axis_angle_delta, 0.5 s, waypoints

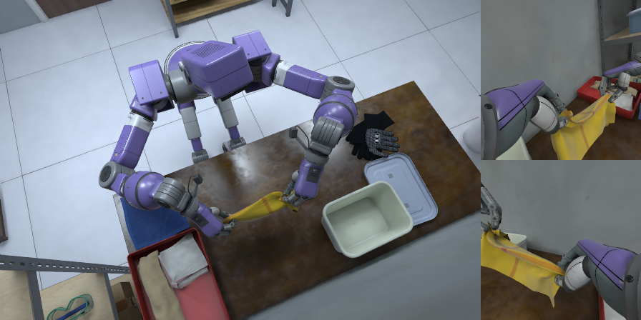R 594 -75 215, -2 58 -82, 99 12 6, 0, tips 16 42 122, 24 57 125, 6 56 125, -10 43 56. L 600 109 304, 3 -36 -93, -90 39 -18, 0, tips 17 -40 122, 23 -56 125, 6 -53 125, -10 -43 56. Base. Camera 768 -96 1200, -33 11 -94, 33 94 0

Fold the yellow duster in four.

right position: 0.2 -0.6 2.3; rotation: -0.86 -0.24 -0.44 9.7; thumb: 0.0 0.7 -0.3; index: -0.1 -0.6 -0.2; middle: 0.0 -0.4 -0.2; ring: 0.0 -0.1 0.1
left position: 0.0 2.6 -5.1; rotation: -0.53 0.67 0.52 2.1; gripper: 0.0; thumb: 0.0 -0.9 -0.3; index: -0.1 0.5 -0.2; middle: 0.0 0.5 -0.3; ring: 0.0 0.1 0.0
base: 0.0 0.1 0.0
